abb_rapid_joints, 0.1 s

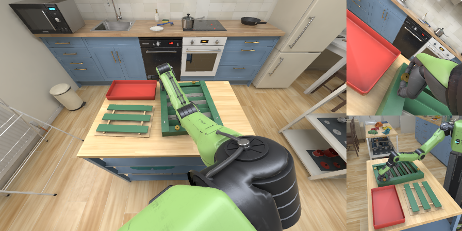R joints 48 18 59 -73 20, 701 -366 52, 0 0 -100, 87 -50 0, 12, tips 19 28 106, 17 67 107, 7 44 71, -10 42 64. Torso joints 686. Base. Head -35 52. Camera 112 -43 585, 51 -35 -79, -57 -82 0
MoveAbsJ [48.0,17.9,59.4,-73.5,20.0], vmax, fine, tool0;
g_MoveTo 12.5;
Set_thumb [18.9,28.2,105.9];
Set_index [17.3,67.0,107.4];
Set_middle [6.5,44.3,71.4];
Set_ring [-10.0,41.6,63.8];
Set_torso [686.4];
Set_base [0.0,0.0,0.0];
Set_head [-34.9,51.9];

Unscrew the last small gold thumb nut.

g_MoveTo 0.0;
Set_thumb [17.9,34.2,104.9];
Set_index [18.3,59.0,106.4];
Set_middle [6.6,44.4,70.6];
Set_ring [-10.0,41.6,63.9];
Set_head [-34.8,51.9];
